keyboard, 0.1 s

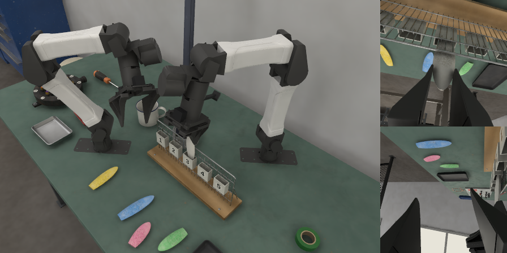R -158 577 645, 21 69 -69, 82 26 51, 75. L 14 594 594, -22 95 -21, 72 1 -70, 30. Camera 1633, 1 68 73, 100 -1 0

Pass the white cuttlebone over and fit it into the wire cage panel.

L> f6 x1
